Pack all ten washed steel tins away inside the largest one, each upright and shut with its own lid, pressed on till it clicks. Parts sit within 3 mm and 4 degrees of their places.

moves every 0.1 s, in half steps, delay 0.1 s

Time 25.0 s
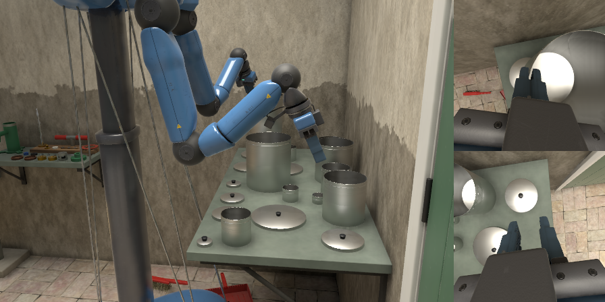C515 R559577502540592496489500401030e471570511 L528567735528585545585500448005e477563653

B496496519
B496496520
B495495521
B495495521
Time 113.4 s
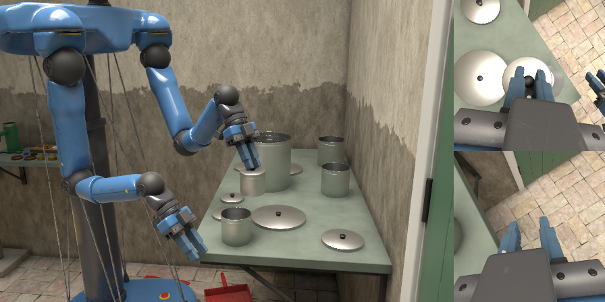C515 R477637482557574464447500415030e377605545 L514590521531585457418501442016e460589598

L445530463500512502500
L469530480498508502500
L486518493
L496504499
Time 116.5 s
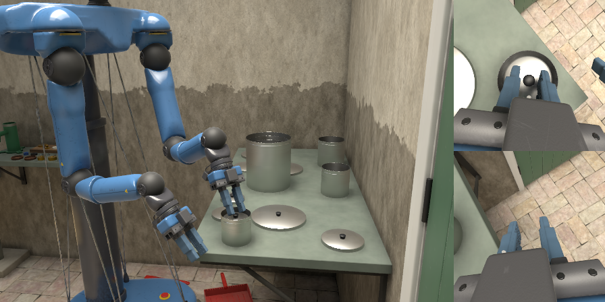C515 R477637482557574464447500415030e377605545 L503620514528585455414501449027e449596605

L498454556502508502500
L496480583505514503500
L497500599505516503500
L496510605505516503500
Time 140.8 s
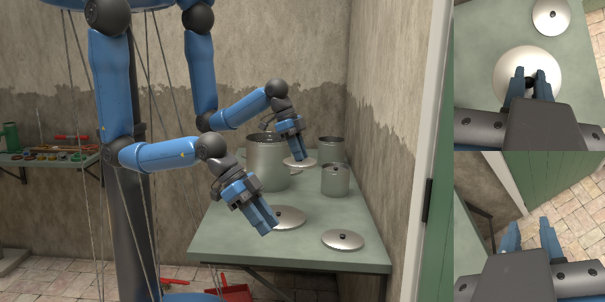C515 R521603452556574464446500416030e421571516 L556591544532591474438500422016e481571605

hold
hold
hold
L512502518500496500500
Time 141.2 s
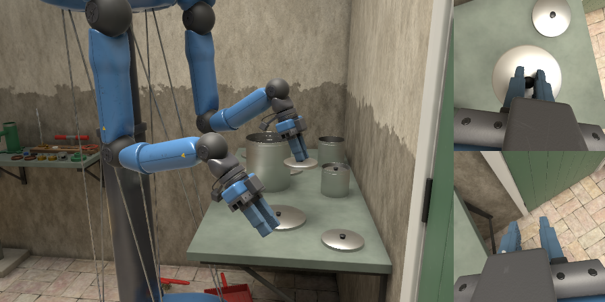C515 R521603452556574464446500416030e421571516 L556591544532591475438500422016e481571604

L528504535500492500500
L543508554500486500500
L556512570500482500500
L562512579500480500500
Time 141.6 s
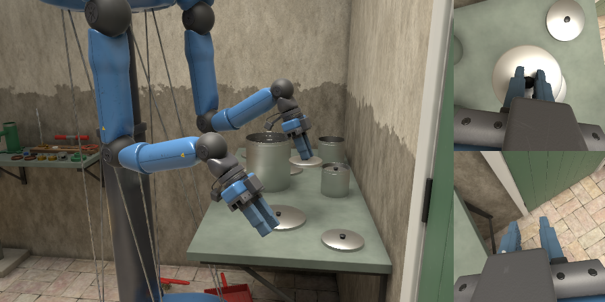C515 R521603452556574464446500416030e421571516 L563593553534591477444499417016e481571605

L562510579502480498500
L562512579502480498500
L560512579502480500500
L563512580502480500500
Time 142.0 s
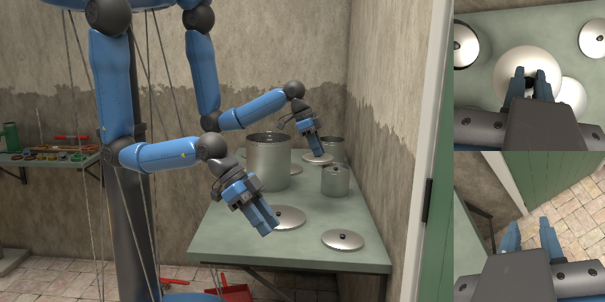C515 R521603452556574464446500416030e421571516 L577596570537591482457500410016e484571605

L565510580502480498500
L562512579500480500500
L560514577500482500500
L557524572502482500500
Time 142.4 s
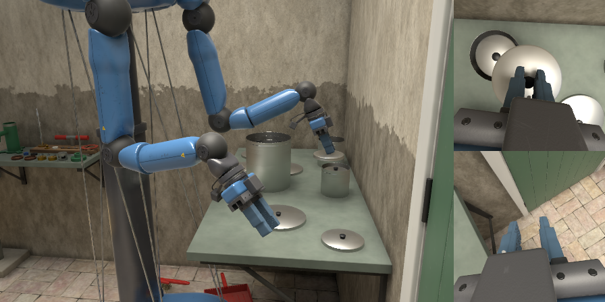C515 R521603452556574464446500416030e421571516 L591598588539591488471499404016e492570606

L549534563502484500500
L531538540502490498500
L514534519500494498500
L503520505500498500500
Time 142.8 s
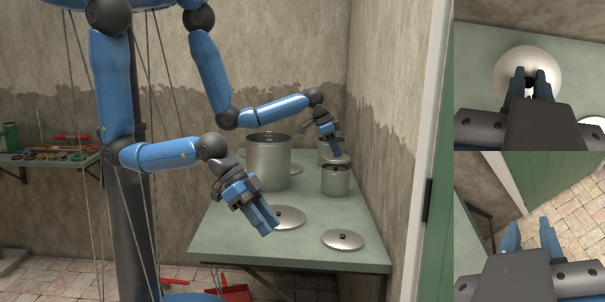C515 R521603452556574464446500416030e421571516 L600606599540591492480500402016e498568608

hold
hold
hold
L500500500
hold
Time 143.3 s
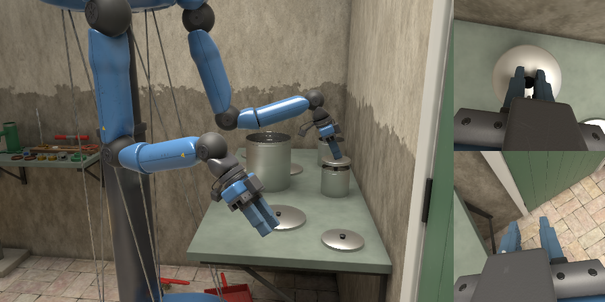C515 R521603452556574464446500416030e421571516 L600608600540591492480500402016e498568608

L500500500
L500500500
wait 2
L502512500
L502524500
L500524500
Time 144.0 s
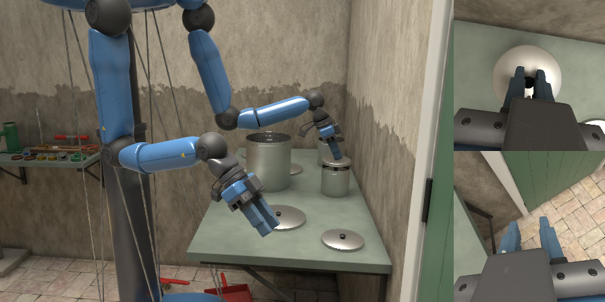C515 R521603452556574464446500416030e421571516 L600608600540591492480500402016e498568608

L498518500
L498514500
L500514500
L500516500
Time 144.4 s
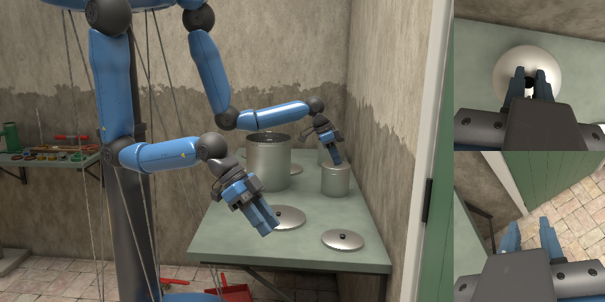C515 R521603452556574464446500416030e421571516 L601613600540591492480500402016e498568608

L500518500
L500524500
L500530500
L500530500499500504500
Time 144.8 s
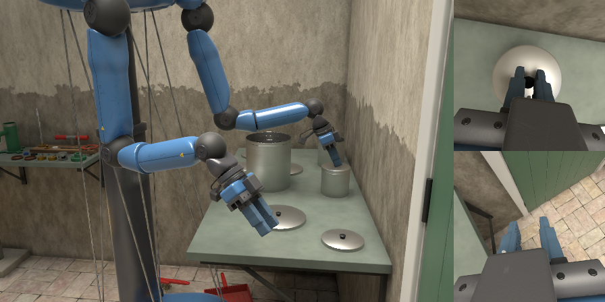C515 R520603452557574464446500416030e421571516 L600615600541591492480500402016e497568608

hold
hold
L500516500
L500500500
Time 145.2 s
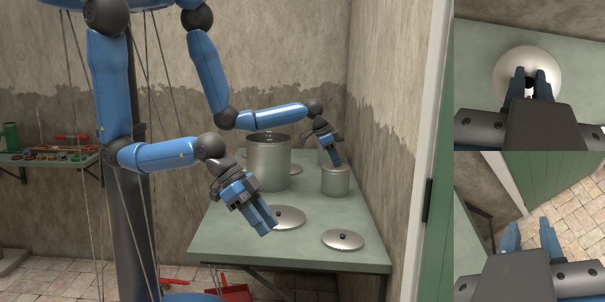C515 R520603452557574464446500416030e421571516 L601615600541591492480500402016e497568608

L500480500
L501458504
L505434521500494498500
L505424542500490498500
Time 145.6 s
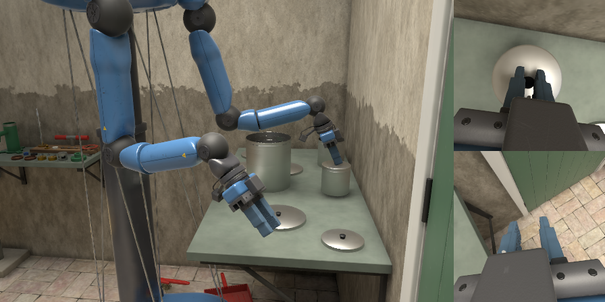C515 R522603452556574464446500416030e421571516 L601611600539592492480499402016e498568608

L510424565500486498500
L516434582500482500500
L521448594502480500500
L521454598502480500500
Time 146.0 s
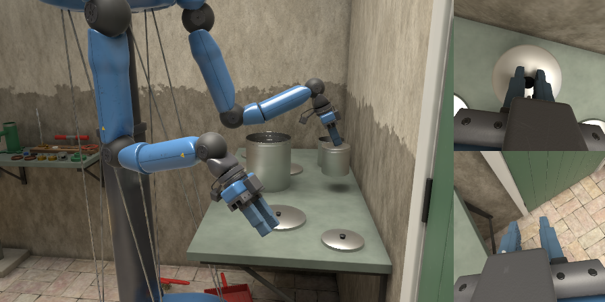C515 R521603452556574464446500416030e421571516 L603596613540591495491499400016e504567611

L519456598500480500500
L517454597500480498500
L517452597502480498500
L517454597502478500500
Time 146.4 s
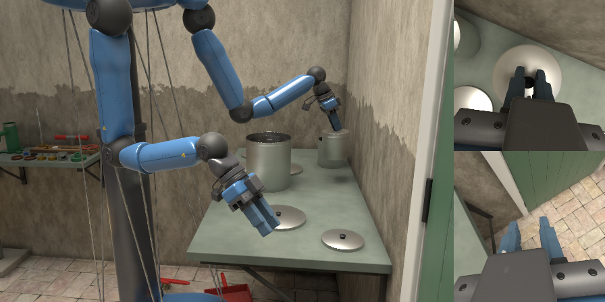C515 R521603452556574464446500416030e421571516 L608587635541591502506499400016e512563617

L519454596502478500500
L519454596500480500500
L517454595500480498500
L517456595502480498500
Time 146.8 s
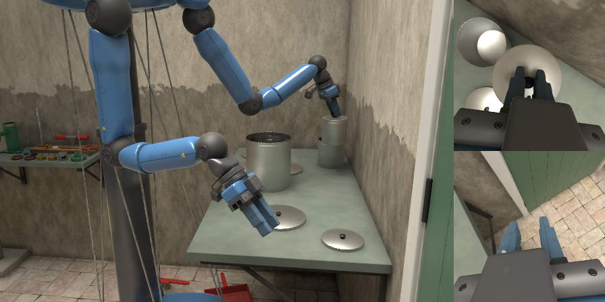C515 R521603452556574464446500416030e421571516 L613578656539591508522500402016e521557626

L517462595502480500500
L516470591500480500500
L512496573500484500500
L509520551502488500500
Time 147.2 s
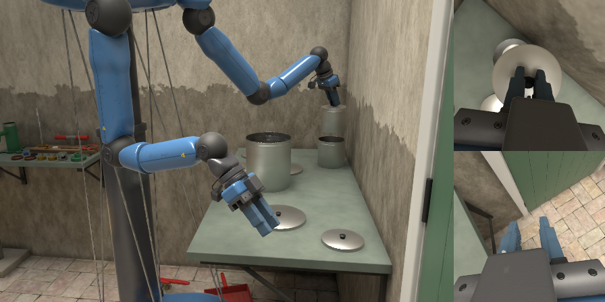C515 R521603452556574464446500416030e421571516 L617571677538591514536500407016e529549636

L506532527
L502530510500498498500
L498518500
hold
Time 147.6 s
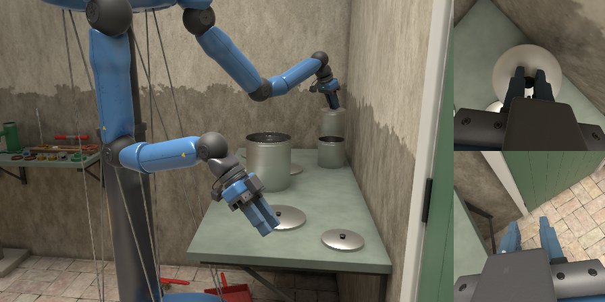C515 R521603452556574464446500416030e421571516 L618577685537591517542500409016e529547639

hold
hold
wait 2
L497494497
hold
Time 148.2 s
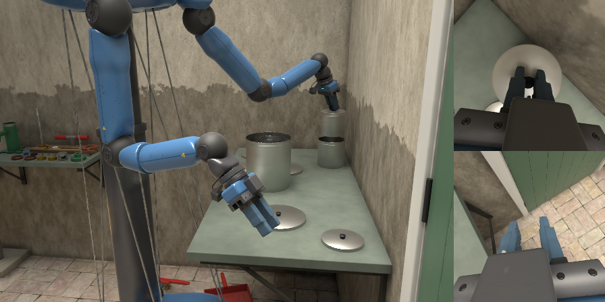C515 R521603452556574464446500416030e421571516 L618578685537591517542500409016e529547638

hold
hold
L498512498500500502500
L496528499499500504500
L495540497499500504500
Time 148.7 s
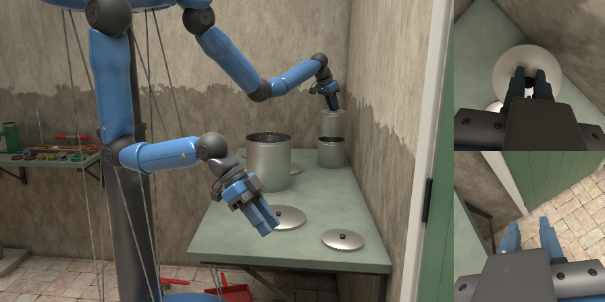C515 R521603452556574464446500416030e421571516 L618579685537591517542500409016e529548638

L498546498
L498558498
L498568500
L498570500
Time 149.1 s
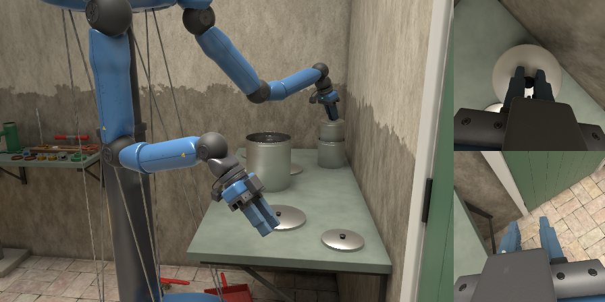C515 R521603452556574464446500416030e421571516 L618589685535592516542500409016e528549637

L500564498
L500554498
L498544498
L498532500
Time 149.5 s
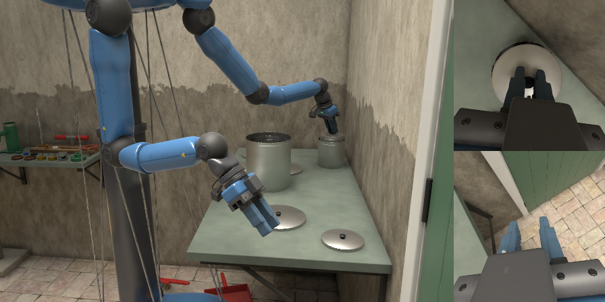C515 R521603452556574464446500416030e421571516 L618604685535592516542500409016e527550637

L498524500
L498516498
L498512498
hold
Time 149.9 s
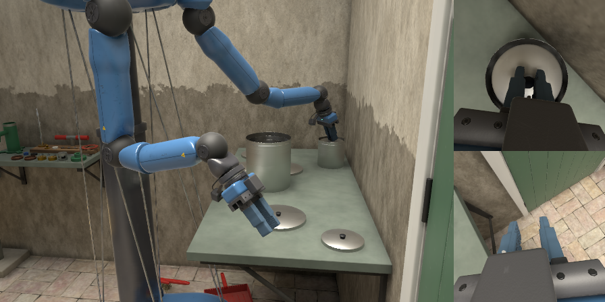C515 R521603452556574464446500416030e421571516 L618613685535592516542500409016e527549637

hold
L500500500500500500511
hold
hold
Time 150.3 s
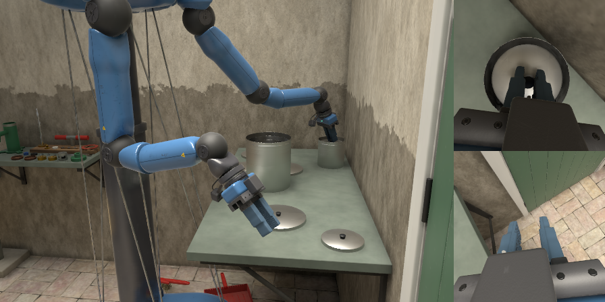C515 R521603452556574464446500416030e421571516 L618614685535592516542500409016e528549637

hold
hold
hold
L498496500
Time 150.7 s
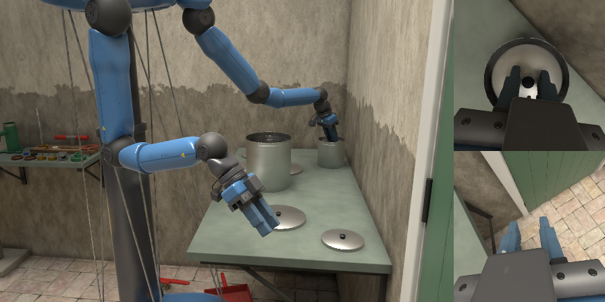C515 R521603452556574464446500416030e421571516 L618614685535592516542500409027e528549637

L498478500
L499456496500500500503
L495448479500504500500
L491452459500508500500
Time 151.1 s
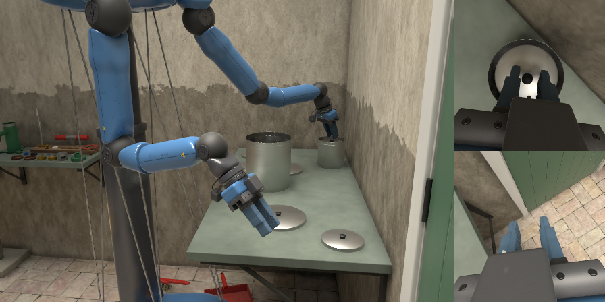C515 R521603452556574464446500416030e421571516 L618609684535592516542500409027e527550637

L485466432500514500500
L482480408500518500500
L481494396500520500500
L481502394500522500500
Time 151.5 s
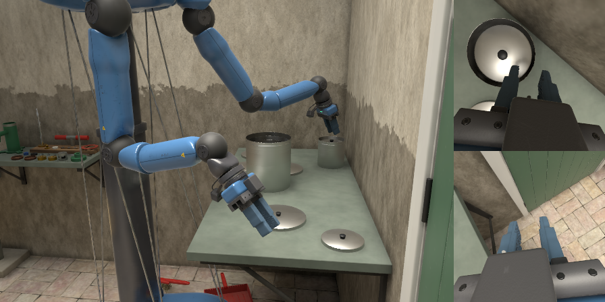C515 R521603452556574464446500416030e421571516 L614601667537592513531500405030e521556630

L479510394500522500500
L479512396498522500500
L479512396498522500500
L479512396500522500500
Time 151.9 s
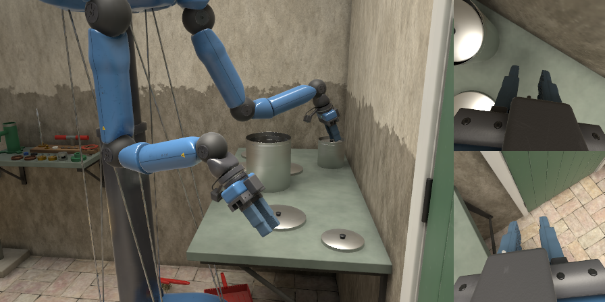C515 R521603452556574464446500416030e421571516 L610603644539592506515500401030e512563620

L479512396500522500500
L479512396500520500500
L479512396500520500500
L479512396498522498500
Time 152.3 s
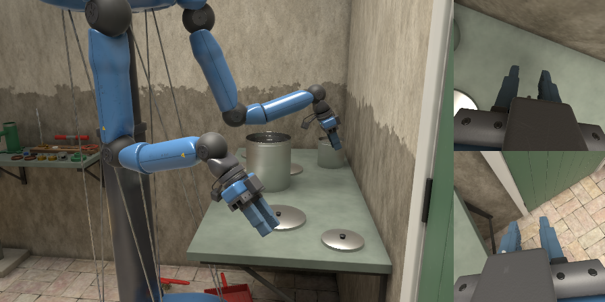C515 R521603452556574464446500416030e421571516 L606605624539592501501501400030e505566613

L479512396498522498500
L479512396500522500500
L479512396500522500500
L479512396498520500500
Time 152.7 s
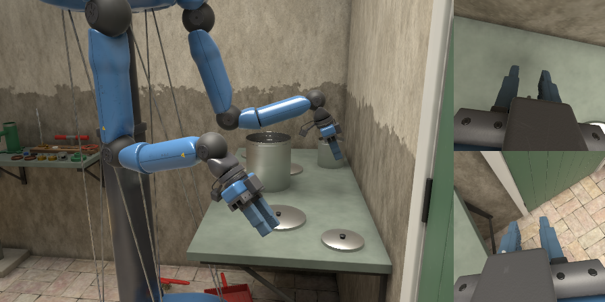C515 R521603452556574464446500416030e421571516 L601608601540592495485501401030e499568608

L478512398498520500500
L477510396498522500500
L479510396500522500500
L480512398500522498500
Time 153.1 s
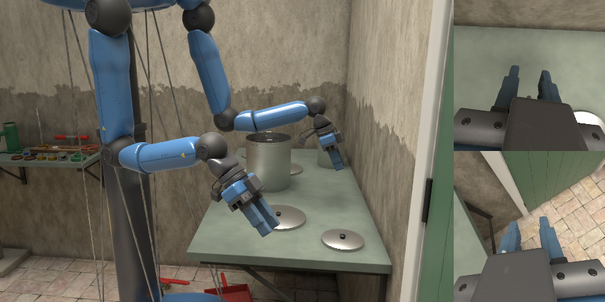C515 R521603452556574464446500416030e421571516 L595611575538592487467501406030e497569604

L480512398498522498500
L477510396498520500500
L477510396500520500500
L479512396500522500500
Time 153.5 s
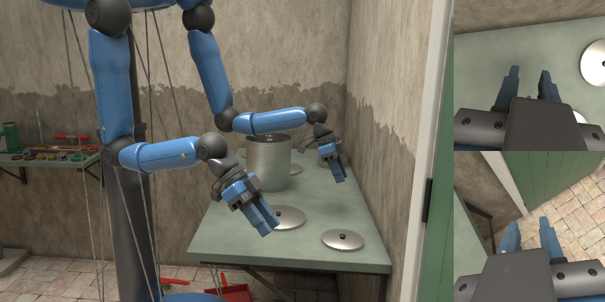C515 R521603452556574464446500416030e421571516 L590613552536592482453501412030e498568599

L480512398498522500500
L478512398498522500500
L478514398498522500500
L480518398498520500500
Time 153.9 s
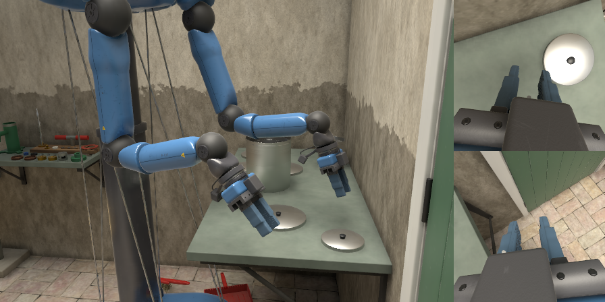C515 R521603452556574464446500416030e421571516 L586617529532591476439501421030e501566591

L479524402500520500500
L481530412500518500500
L487534439498512500500
L493532467498508498500
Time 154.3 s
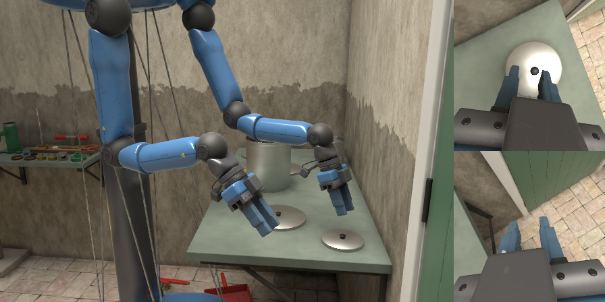C515 R521603452556574464446500416030e421571516 L581623509528592472428501430030e506561581

L497520488
hold
hold
hold
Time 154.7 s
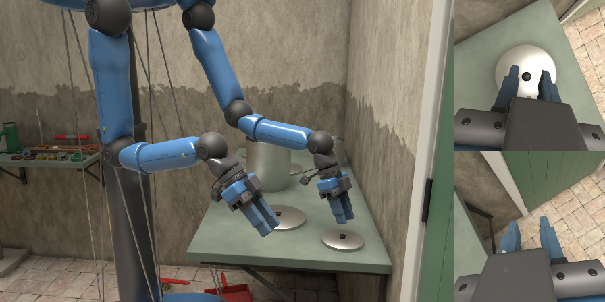C515 R521603452556574464446500416030e421571516 L581626506528591470427501432030e507560578

hold
hold
hold
L500500502
hold
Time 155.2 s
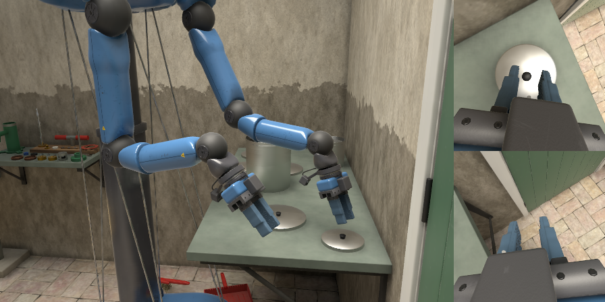C515 R521603452556574464446500416030e421571516 L581626506528591470427501432030e507560578

L500500500
hold
hold
L500516500
L500532500
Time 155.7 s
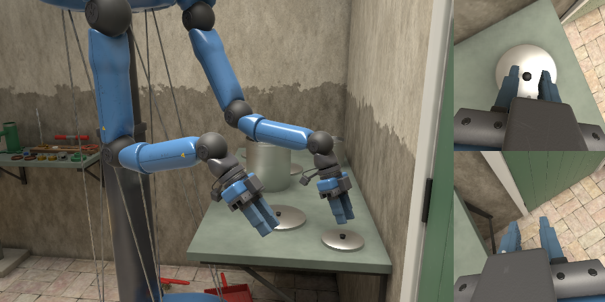C515 R521603452556574464446500416030e421571516 L581626506528591470427501432030e507560578

L500542500
L500546500
L500538500
L500526500
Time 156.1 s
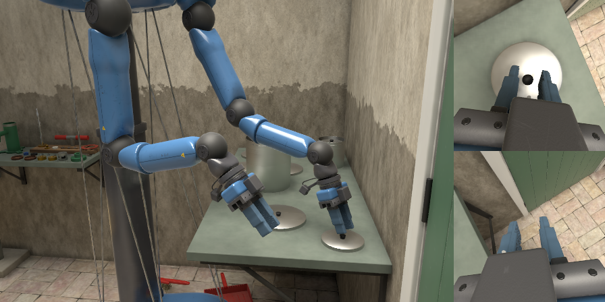C515 R521603452556574464446500416030e421571516 L581634506528591470427501432030e509558577

L500514500
hold
hold
L500498500500500500470
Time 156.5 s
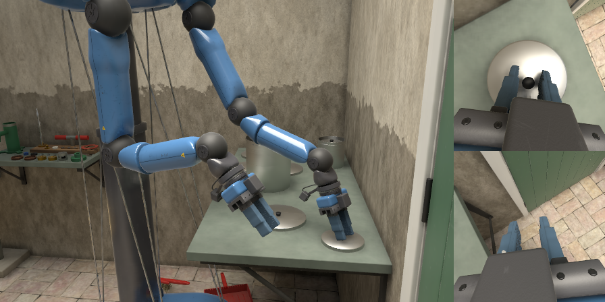C515 R521603452556574464446500416030e421571516 L581639506528591470427501432030e510557575

hold
hold
hold
hold
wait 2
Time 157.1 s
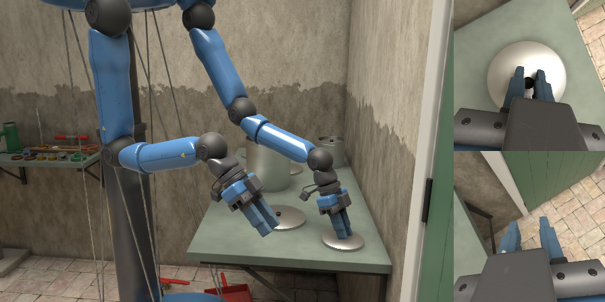C515 R521603452556574464446500416030e421571516 L581639506528591470427501432016e510557575

hold
L501478504
L503454512500498500500
L507442540500492500500
L513444571500486500500
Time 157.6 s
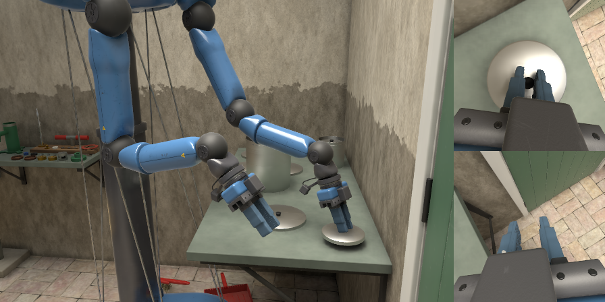C515 R521603451556574464446500416030e421571516 L582632508529591471428501431016e508559578

L520452592500482500500
L522462602500478500500
L523472606500478500500
L523478607500478500500
